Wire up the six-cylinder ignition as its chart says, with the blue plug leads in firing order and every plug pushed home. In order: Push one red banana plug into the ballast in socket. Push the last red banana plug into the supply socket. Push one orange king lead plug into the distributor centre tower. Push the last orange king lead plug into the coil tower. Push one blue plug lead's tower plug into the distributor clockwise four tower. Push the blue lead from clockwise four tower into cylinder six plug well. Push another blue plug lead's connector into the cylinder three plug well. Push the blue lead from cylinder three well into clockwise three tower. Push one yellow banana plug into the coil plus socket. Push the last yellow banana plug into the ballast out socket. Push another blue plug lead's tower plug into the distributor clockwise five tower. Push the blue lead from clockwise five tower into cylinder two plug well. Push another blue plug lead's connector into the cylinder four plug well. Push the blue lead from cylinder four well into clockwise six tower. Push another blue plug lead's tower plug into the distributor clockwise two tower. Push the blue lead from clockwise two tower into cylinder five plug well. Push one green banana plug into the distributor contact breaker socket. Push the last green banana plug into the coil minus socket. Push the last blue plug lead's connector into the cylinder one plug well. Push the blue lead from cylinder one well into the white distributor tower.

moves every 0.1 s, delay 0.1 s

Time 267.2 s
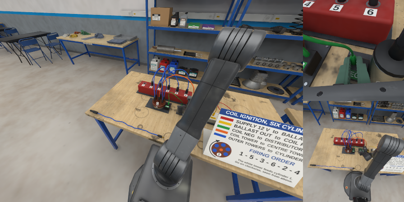C545 R561652390503560580600498498011e558524326 E522544

hold
hold
hold
R499498498499500500500
R499495494496500500500
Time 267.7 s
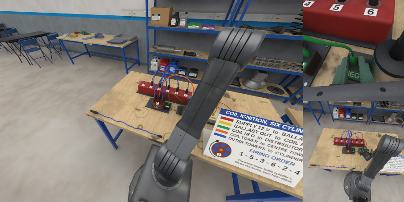C545 R561652390503560580600498498019e557524326 E522544

R498492490493500501500
R496492487491500502500
R497493488491500502500
R497494490492500503500
R497495491493500503500
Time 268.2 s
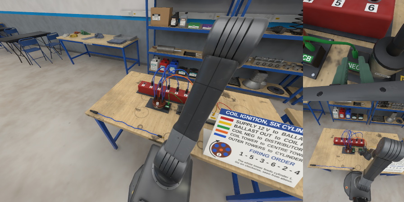C545 R560649385500570571600501499019e545517317 E522544

R496496492493500503500
R495496493492500504500
R493496493492500504500
R493497492493500504500
R496498494495500503500
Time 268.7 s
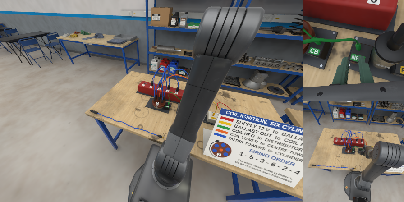C545 R557646380495579561600507499019e537514313 E522544

hold
hold
hold
hold
R494499495496502503500
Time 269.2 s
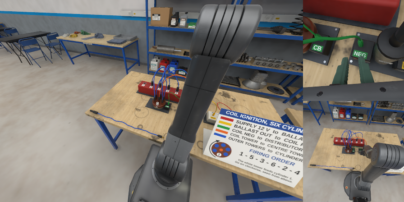C545 R556646380493581558600509498019e536513312 E522544

R488498492492504507500
R482497490491505509500
R479497490490506510500
R475497489489507512500
R471498490488508513500
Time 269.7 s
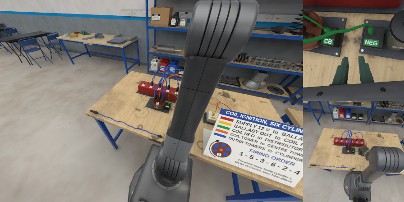C545 R547645374484588544596525486019e530512309 E522544

R466498490489508513500
R462499491490508513500
R458499492490508513500
R455499493490508513500
R452500494490508511500
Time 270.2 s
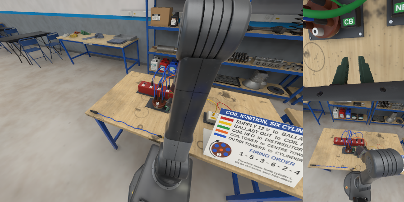C545 R525644370468590530584541465019e525511307 E522544

R450500496490508510500
R448500497490508508500
R448500497489509507500
R448500498489509506500
R448500499489509506500
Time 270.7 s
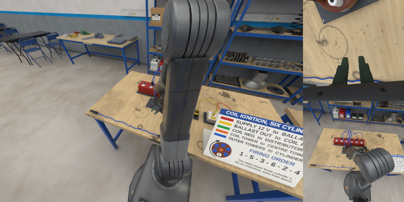C545 R498645368460590517571542443019e517512309 E522544

R449499500489509505500
R450499501488509505500
R450499502488509505500
R450500502488509505500
R451500502488510505500
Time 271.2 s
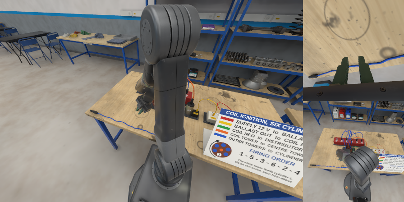C545 R470645368455589504556531423019e507514314 E522544

R452499503488511506517
R453499503488511506500
R453499503488511507500
R454499504489512508500
R455498505490512508500
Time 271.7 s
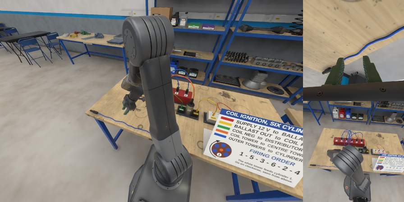C545 R444645369446584495536517408036e496519321 E522544

R456498504490513509500
R457499504491513510500
R459499505492514510500
R460500505494515510500
R462500505496515511500
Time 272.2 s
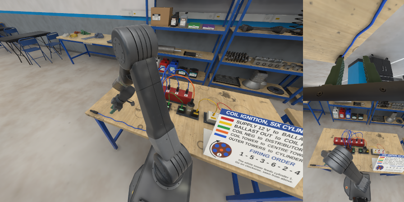C545 R421645371432574497509504401036e488524326 E522544

R465500505497515511500
R469502505498516511500
R471503505500516511500
R476505505501516508500
R482508505501516504500
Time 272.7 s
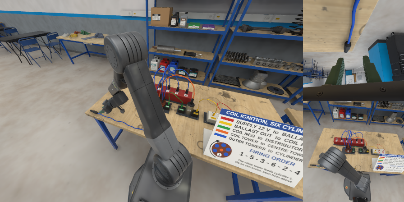C545 R404646373422560516480500402036e481528329 E522544

R488510504501514502500
R493510503501511501500
R498506502500507500500
hold
R501499499
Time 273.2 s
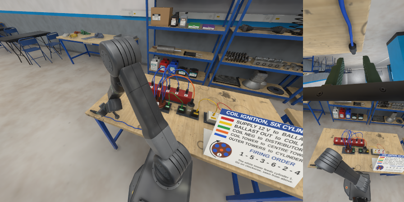C545 R400651374425559529464500407036e477531330 E522544

hold
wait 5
R494504503
R485510507500500501500
R479515509
R478516510
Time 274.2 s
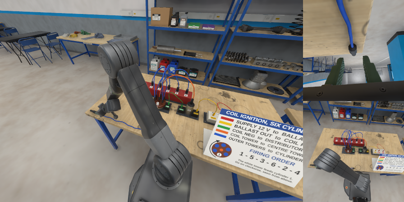C545 R394655377425559529464500407036e472536334 E522544

R479515509
R482514508
R486511505
R491507504
R496502502
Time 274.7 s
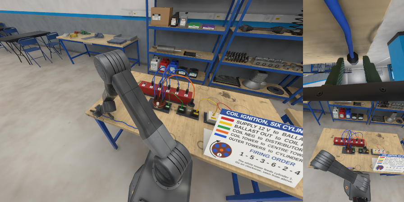C545 R385662380425559529464500407036e465543337 E522544

hold
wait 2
R501500499500500500464
hold
hold
R500499500
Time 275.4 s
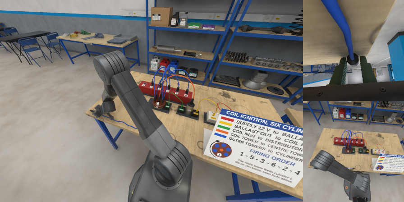C545 R384662381425559529464500407019e465544337 E522544

hold
hold
R501498499
R502495499
R503490499
R505483498
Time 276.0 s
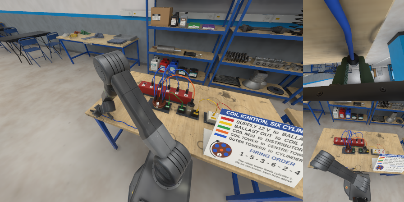C545 R384661381425559529464500407019e466542336 E522544

R506478497
R504485498
R502495499
hold
hold
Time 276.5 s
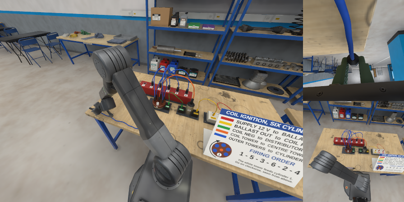C545 R386654380425559529464500407019e468538333 E522544

R505495505501493501500
R511491512501488500500
R517489518499488497500
R519488520498491494500
R521487520498493491500
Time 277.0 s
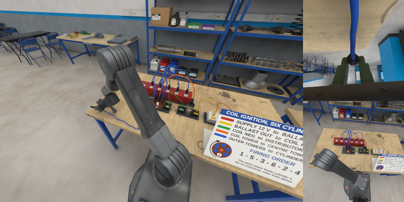C545 R391651386422561517479500402019e473537335 E522544

R522486521499494489500
R525484524500495487500
R528483526500495485500
R530483527501494484500
R532482528502495484500
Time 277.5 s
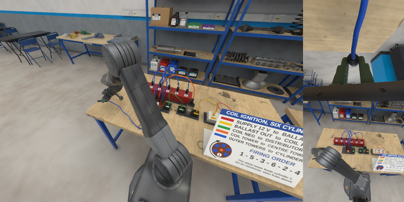C545 R404643399437577508490502400019e477534335 E522544

R533482527502495484500
R533483527502495483500
R534484528502496483500
R534485527502496484500
R535485526502496484500
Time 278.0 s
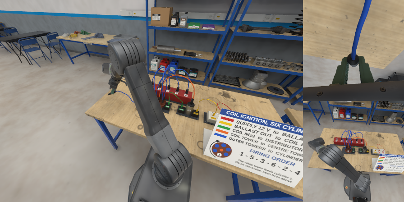C545 R422634415463593506500507400019e480534339 E522544

R536486527502497483500
R536487527501497483500
R537488526501497483500
R537489525501497483500
R536490525500497483500
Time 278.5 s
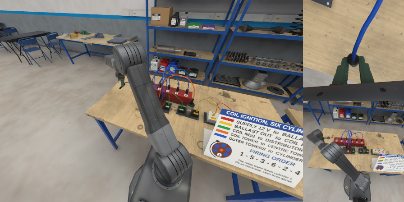C545 R442627430493599508508508401019e481540346 E522544

R536492524500497483500
R536494523500497482500
R536495522499498482500
R536497522499498482500
R535499521500499482500
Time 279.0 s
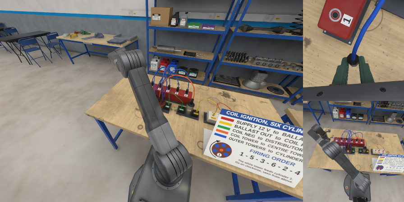C545 R461623444525597507515504401019e479551356 E522544

R533500519501500482500
R531502516501500482500
R528503514501500484500
R525505512501500488500
R521506509501500492500
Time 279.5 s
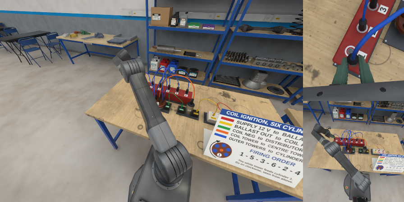C545 R478624455554584508516500401019e478563365 E522544

R512503504501500495500
R504500500
hold
hold
hold
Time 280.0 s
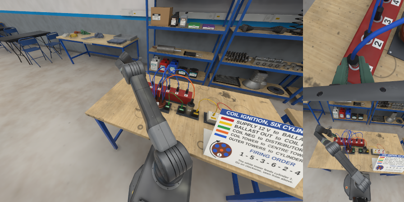C545 R482626457559580509516500401019e478564366 E522544

hold
hold
R501499498
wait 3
R501504498
R501508498499499499500
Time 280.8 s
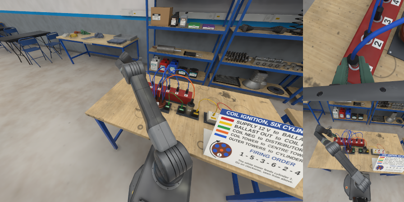C545 R482627456559581509515500401019e478564366 E522544

R501510498
R500508498
R500504499
hold
hold
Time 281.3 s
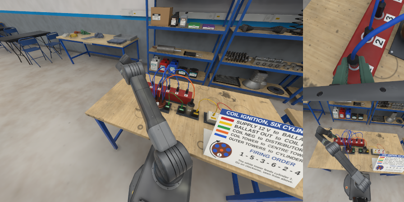C545 R482631456559580509516499401019e478566366 E522544

hold
R500505498
R500511498
R500515498
R500516498
R500517499
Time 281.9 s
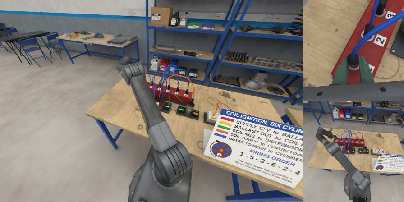C545 R482635457560580510516500401019e477567367 E522544

R500520499
R501516499
hold
hold
R500509498
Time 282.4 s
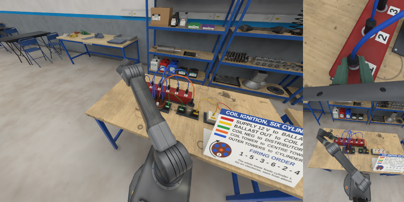C545 R482638457560579510516500401019e476569368 E522544

hold
hold
R500504498
R500500498500500501514
R500499498500500500508
hold
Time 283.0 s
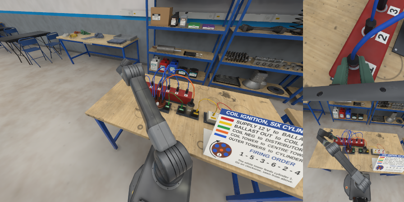C545 R482638456560579510516500401020e477568367 E522544

hold
hold
R502498499
R500497499500499501500
R495491497499495504500
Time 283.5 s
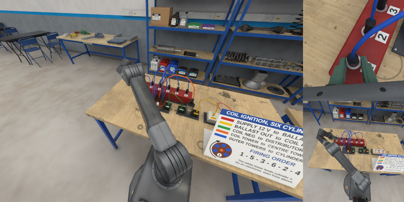C545 R482638456560580510517499401027e477568367 E522544

R490485495498491507500
R487482490497489509500
R487484486496487509500
R489487482494486510500
R492490479492486510500
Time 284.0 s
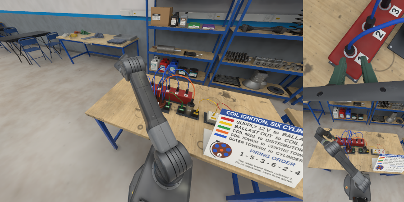C545 R476630451544589515538497408027e480553359 E522544

R495492476491486509500
R497495473490486508500
R499497471490487507500
R502499470489487506500
R505500468489487506500
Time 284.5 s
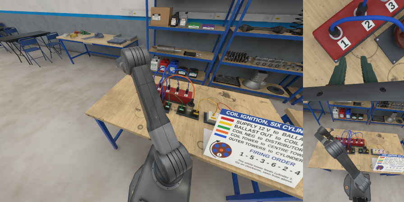C545 R474628437528596507562487422027e485541350 E522544

R507502467489487506500
R509503466488487506500
R511504466488487505500
R513505465488487505500
R514506464489487506503
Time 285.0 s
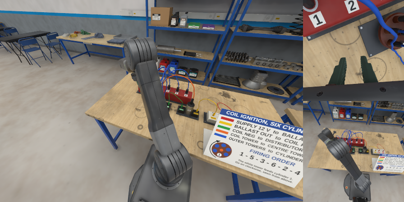C545 R480631419518598491581480444027e492533343 E522544

R516507463489487506500
R517508463489487506500
R518509464489487506500
R519508464489487507500
R519509465489488507500
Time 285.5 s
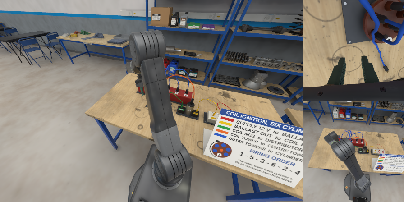C545 R489636399511596475594482471030e498527339 E522544

R519509466489488507500
R518509466489488507500
R517509467489487507500
R517509468489487506500
R516508469488488506500
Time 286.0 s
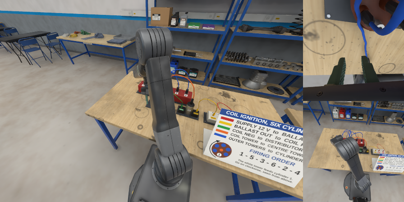C545 R499641382507590457600491497030e502526338 E522544

R514507471488488505500
R513507473488487504500
R511506476487487502500
R508505481487489501500
R505504487489493500500
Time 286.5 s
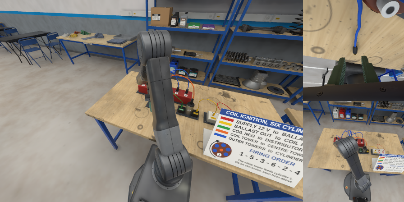C545 R505645368513578439598500521030e501529343 E522544

R503502491490496499500
R502500495
R501500498498500499500
R501499499
hold
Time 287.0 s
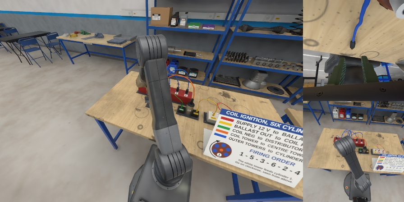C545 R506646366517572432597500524030e500532346 E522544

R501501498
R502508491502503500500
R504515485503507501500
R506521480503509501500
R505524478503508500500
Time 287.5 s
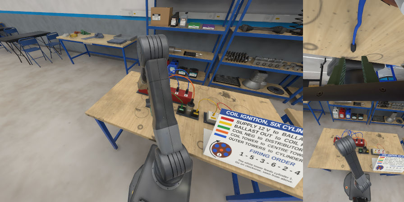C545 R507652361510574433599500516030e501532347 E522544

R503523479503506500500
R503521482503504500500
R503516485
R502510489
R500505494
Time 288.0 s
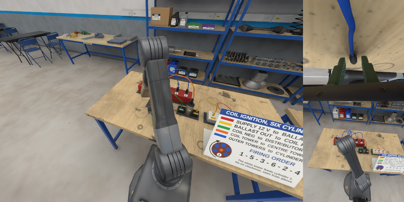C545 R509662352506576436600500509030e501534349 E522544

hold
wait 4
R501500500
hold
hold
hold
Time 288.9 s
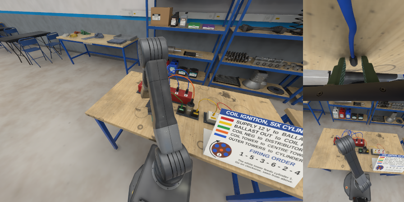C545 R509663352506576436600500510030e501534350 E522544

R501500499500500500470
hold
hold
R500499499
hold
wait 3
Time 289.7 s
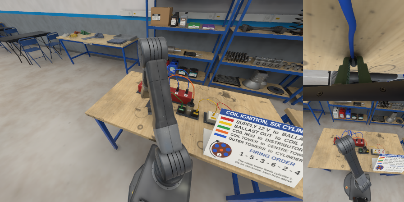C545 R509663352506576436600500510014e501535350 E522544

R501497500
R500494502
R500488505
R500481508
R500482507
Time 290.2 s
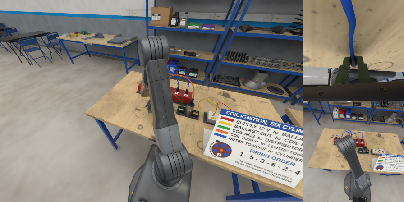C545 R509658355506576436600500510014e502532347 E522544

R500491503
hold
hold
hold
R502490499506499502500
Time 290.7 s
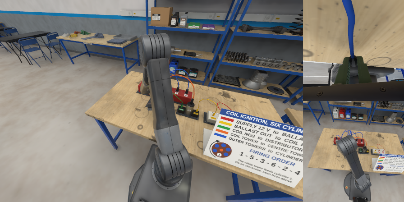C545 R508656356506576435600500510014e503531346 E522544

R504481498513498503500
R509480497517498504500
R513485498517498506500
R516490499517498507500
R519493500517498508500
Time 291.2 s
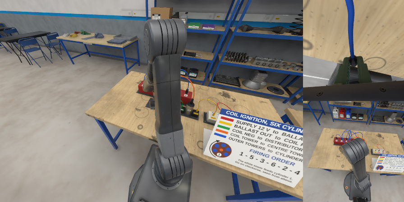C545 R513648356500592460599506514014e511518326 E522544

R520496502517498508500
R520498504517499508500
R520499506517500508500
R520500508517500507500
R519500510517500506500
